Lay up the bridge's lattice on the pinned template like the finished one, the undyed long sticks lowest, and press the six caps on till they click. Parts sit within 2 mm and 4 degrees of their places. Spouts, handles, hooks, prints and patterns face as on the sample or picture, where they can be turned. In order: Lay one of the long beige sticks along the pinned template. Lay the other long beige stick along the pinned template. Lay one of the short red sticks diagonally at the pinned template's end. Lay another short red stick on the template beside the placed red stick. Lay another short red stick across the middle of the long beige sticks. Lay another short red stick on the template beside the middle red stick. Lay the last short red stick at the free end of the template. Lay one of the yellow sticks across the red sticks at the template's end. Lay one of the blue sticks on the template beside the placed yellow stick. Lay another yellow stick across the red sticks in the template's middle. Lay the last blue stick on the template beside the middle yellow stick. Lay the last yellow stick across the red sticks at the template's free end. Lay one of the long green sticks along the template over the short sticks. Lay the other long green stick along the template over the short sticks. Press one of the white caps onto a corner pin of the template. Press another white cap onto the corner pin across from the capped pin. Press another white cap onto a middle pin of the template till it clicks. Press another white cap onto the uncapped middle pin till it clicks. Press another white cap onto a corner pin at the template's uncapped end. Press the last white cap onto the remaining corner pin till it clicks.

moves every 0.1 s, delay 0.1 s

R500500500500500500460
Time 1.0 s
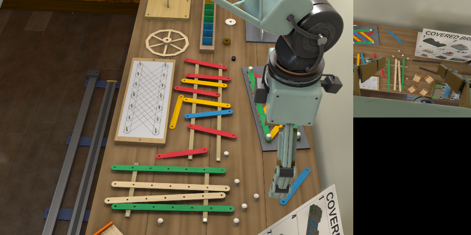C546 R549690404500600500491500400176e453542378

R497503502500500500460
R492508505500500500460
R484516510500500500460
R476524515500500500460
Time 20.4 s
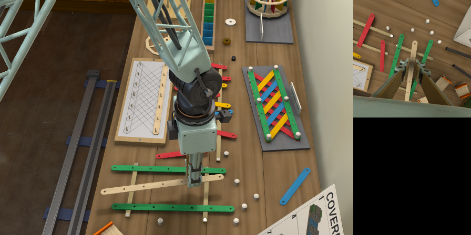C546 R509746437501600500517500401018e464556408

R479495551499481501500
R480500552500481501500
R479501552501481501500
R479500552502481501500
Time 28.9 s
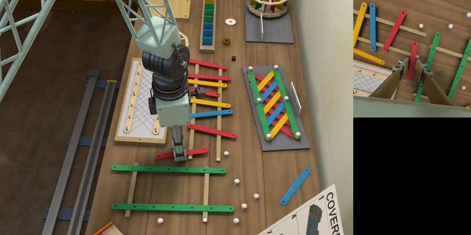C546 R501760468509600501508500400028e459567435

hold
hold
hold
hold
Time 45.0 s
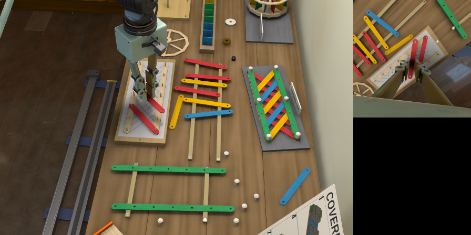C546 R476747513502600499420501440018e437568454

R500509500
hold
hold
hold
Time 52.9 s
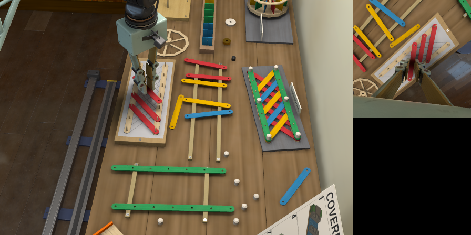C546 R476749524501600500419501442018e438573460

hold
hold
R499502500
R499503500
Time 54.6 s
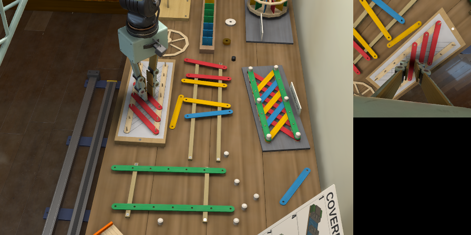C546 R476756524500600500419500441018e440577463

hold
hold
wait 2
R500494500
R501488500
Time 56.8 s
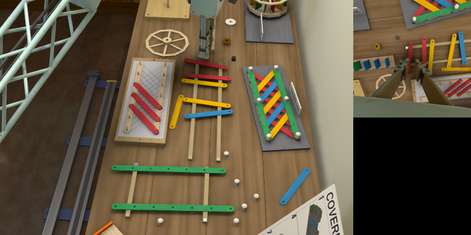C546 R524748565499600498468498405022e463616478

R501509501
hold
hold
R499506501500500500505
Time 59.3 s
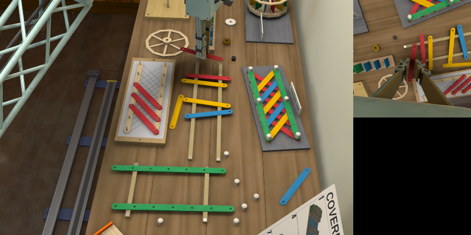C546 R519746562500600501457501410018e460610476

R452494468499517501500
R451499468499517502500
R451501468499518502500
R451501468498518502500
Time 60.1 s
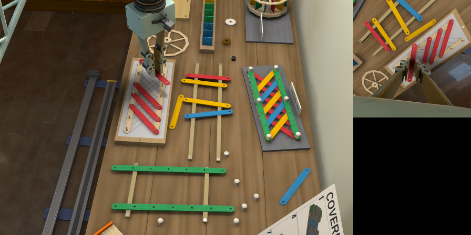C546 R481745538501600502421502439018e439578464

R494515496
R500509499
R501504500
hold
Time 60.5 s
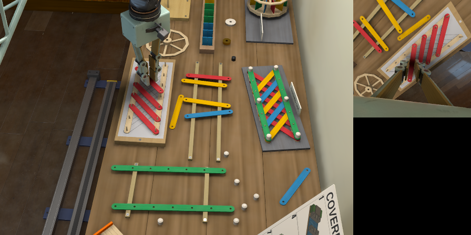C546 R478751536500600501419500441018e438579465

hold
R500502501
R500503501
R500504500
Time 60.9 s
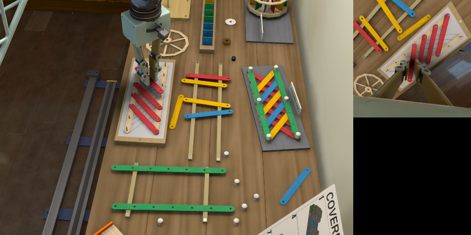C546 R478751536500600500419500441018e439580466

R500505500
R500506500
R500508500
R500507500
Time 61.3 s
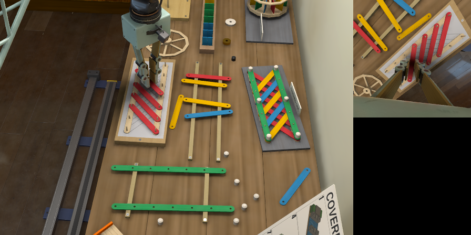C546 R478753536500600500419500441018e439581467

R500507500
R500506500
R500505500
hold
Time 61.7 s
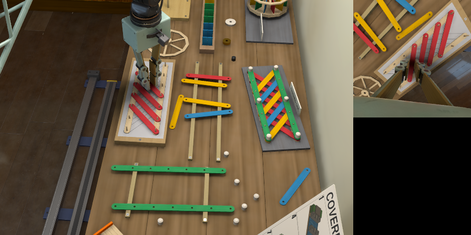C546 R478756536500600500419500441018e440583468

hold
hold
R500500500500500500504
hold
hold
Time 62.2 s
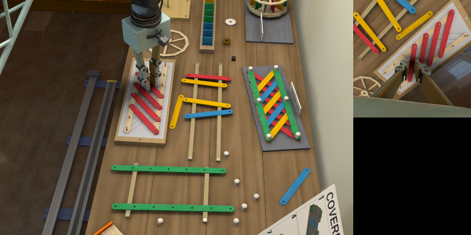C546 R478756536500600500419500441021e440583468

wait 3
R500494500
R501487500
R505477501500497500500
R512472503500494500500
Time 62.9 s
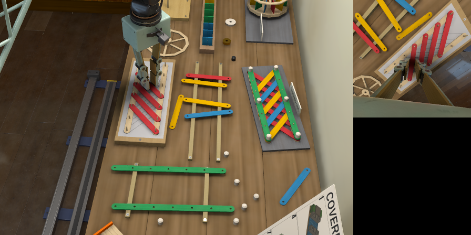C546 R478754536500600500419500441022e439581467

R526475506500488500500
R539484508499484500500
R548494510499481500500
R550499511500481500500
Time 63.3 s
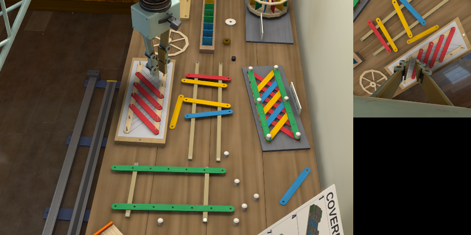C546 R488744538500600500429500430022e442580464

R550501511501481500500
R550502511501481499500
R550501511501480499500
R550501511501480498500
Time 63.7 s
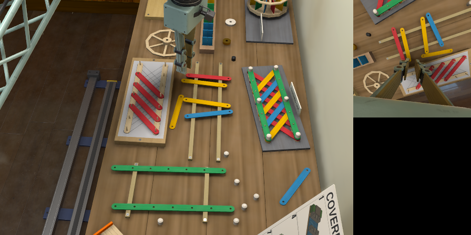C546 R508743542499600500451499413022e454589465

R550504510501481498500
R547507510501482498500
R539514508501486499500
R528520506501490499500
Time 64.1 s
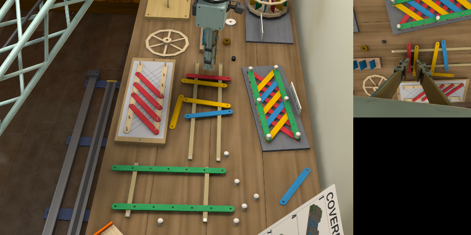C546 R529744546499600499477499403022e465602467

R514520503501495498500
R504516502
R500508500
hold
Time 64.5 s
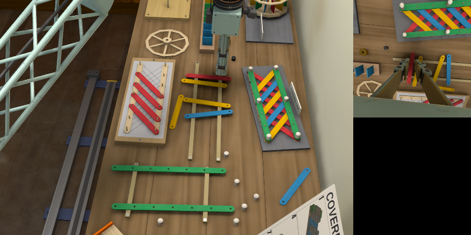C546 R536752548499600499486499401022e470611469

R500500500
hold
hold
hold
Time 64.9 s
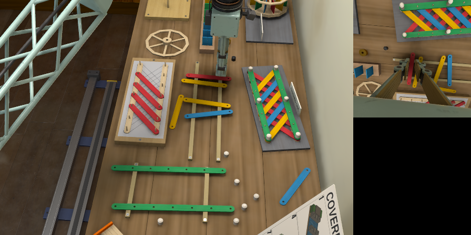C546 R536752548500600500486500401022e470610469

R496496501
R492493501
R490497502
R492505502
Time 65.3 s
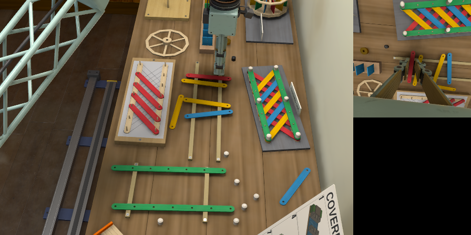C546 R534750548500600500486500401022e469609468

R495508501
R498503500
hold
hold
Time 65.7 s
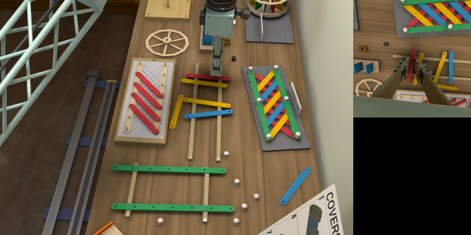C546 R533752548500600500486500401022e468609469

R500506500
R500511500
R500515501
R500514500
R500511500
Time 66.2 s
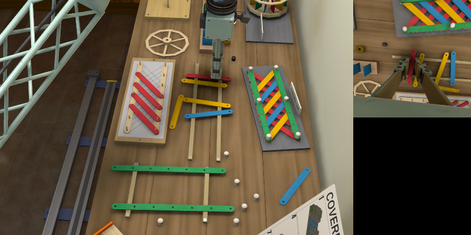C546 R533756549500600500486500401022e469611470

R500509500
hold
hold
R500503500500500500490
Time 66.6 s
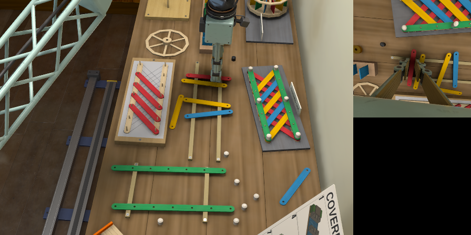C546 R533759549500600500486500401022e469613471

R500503500500500500490
R500503500500500500490
hold
R500503500500500500497
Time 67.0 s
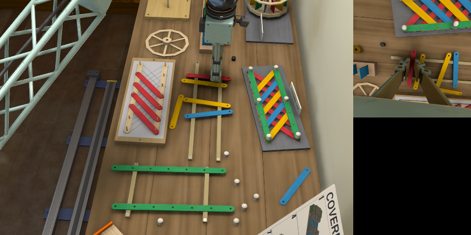C546 R533759549500600500486500401017e469612471

hold
hold
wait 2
R500498500
R500491500
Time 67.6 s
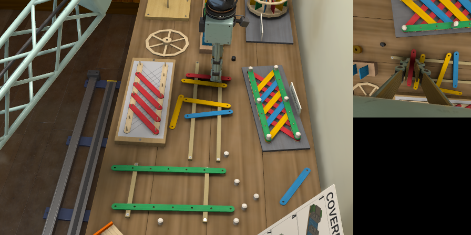C546 R533759549500600500486500401017e469612471

R499478500500504500500
R496468500500508500500
R485467499500513501500
R472474497500516501500
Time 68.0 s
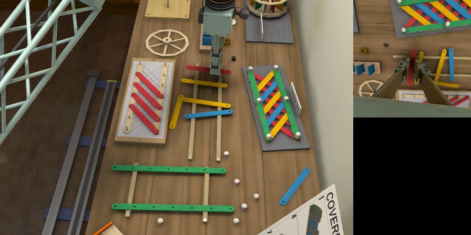C546 R531750549501600500478501402017e467607469

R462483496499518500500
R457491495499519500500
R455498496499519501500
R456500496499518502500
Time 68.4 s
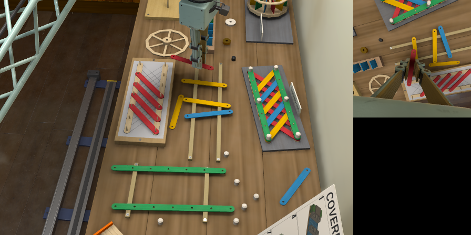C546 R515744547502600501453502412017e458595467

R456500496499518502500
R456500495499518502500
R455501496499518501500
R457503496499518501500
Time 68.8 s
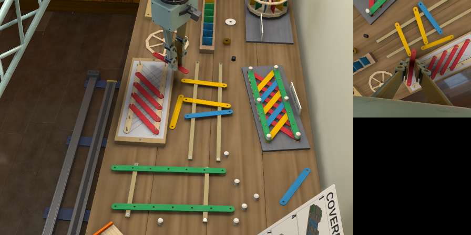C546 R497744546501600501431501427017e448587467

R463509497500514501500
R472512497500509502500
R484515498500505502500
R494512499
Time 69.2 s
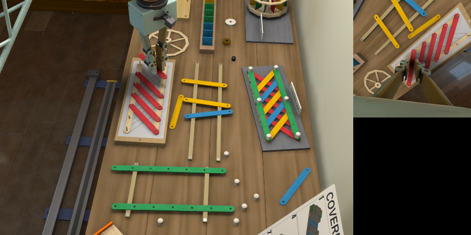C546 R483747544501600501419501441017e440583468

R500507500
hold
R500500500
hold
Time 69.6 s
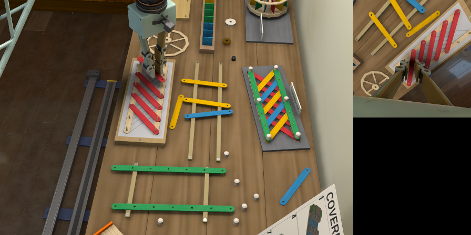C546 R482750544500600500419500442017e440584469

hold
R500501500499499500500
R500503500499499499500
R500504501499500499500
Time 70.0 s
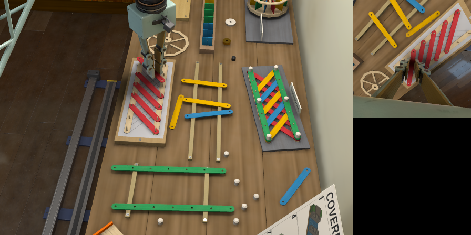C546 R482750544500600500419500441017e440584469

R500505500
R500506500
R500508500
R500508500
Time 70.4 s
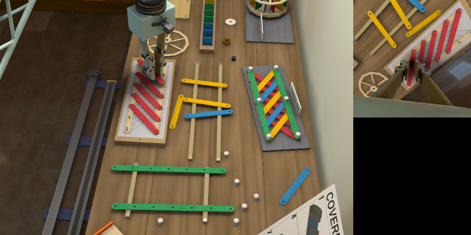C546 R482753544501600499419500441017e440586471

R500508500
R500506500
R500504500
R500502500
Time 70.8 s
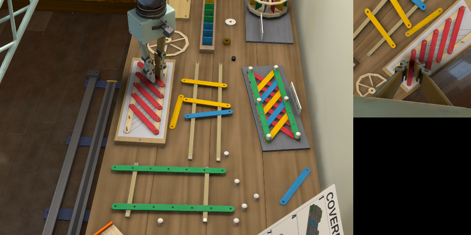C546 R482755544501600499419500441017e441588472

R500501500
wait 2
R500500500500500500510
R500500500500500500504
hold
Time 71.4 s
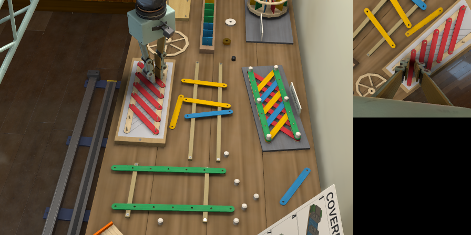C546 R482756544501600499419500441017e441588472

hold
hold
hold
hold
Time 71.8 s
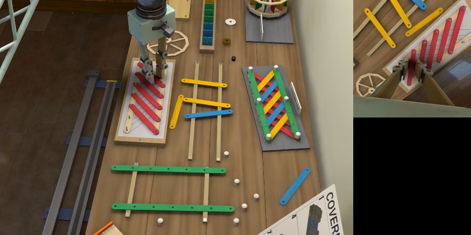C546 R482756545501600499419500441026e441588472

hold
hold
hold
R500494500
R501487499500499500500
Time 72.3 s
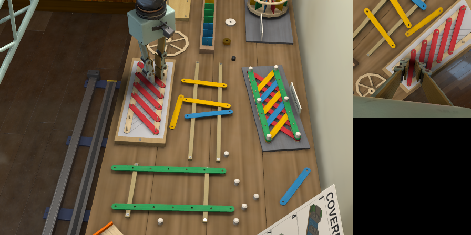C546 R482756544501600499419500441022e441588472

R505476497500496500500
R512472493500492500500
R524475486500487501500
R534485479500483501500
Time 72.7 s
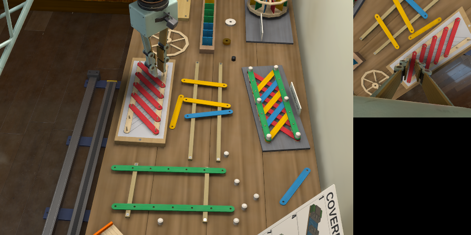C546 R485746542501600500424501435022e440583468

R541495476500481501500
R541498475499480500500
R541500475499480500500
R541501475500480500500
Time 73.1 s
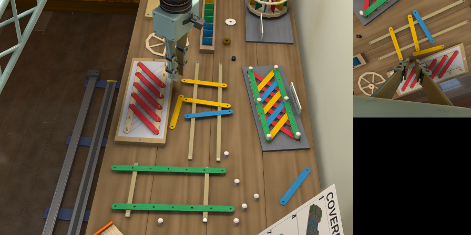C546 R502743532500600500445500416022e449581461

R541502475500481500500
R540504476500481499500
R534512480500484499500
R526518484500488499500
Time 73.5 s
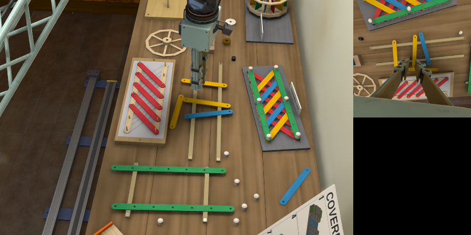C546 R518745522499600500471500404022e459583454

R514520492
R504514497499498499500
R499507500
hold
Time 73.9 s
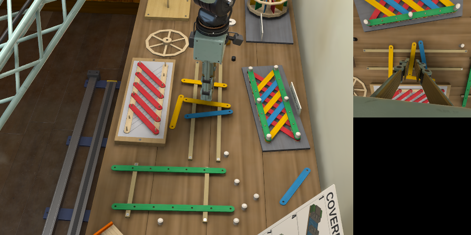C546 R523751519499600500479500402022e465587454

hold
hold
R500506500500500499505
R500512500
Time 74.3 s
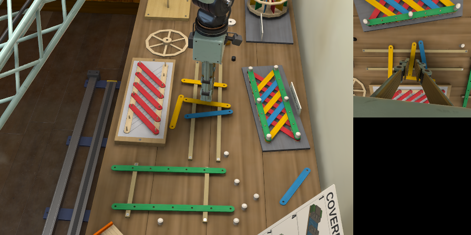C546 R523752519500600500479500402022e465588454

R500515501
R500514501
R500511500
R500509500
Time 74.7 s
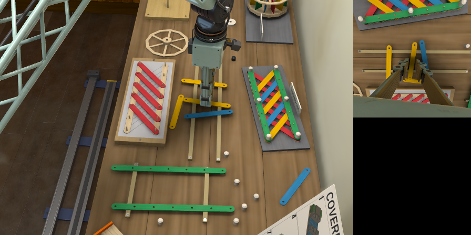C546 R523758519500600500479500402027e466591456

hold
R500501500
hold
hold
R500500500500500500490
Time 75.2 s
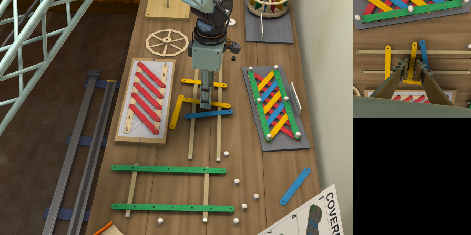C546 R523759519500600500479500402027e467592457

hold
hold
hold
R500500500500500500497
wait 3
R500495500
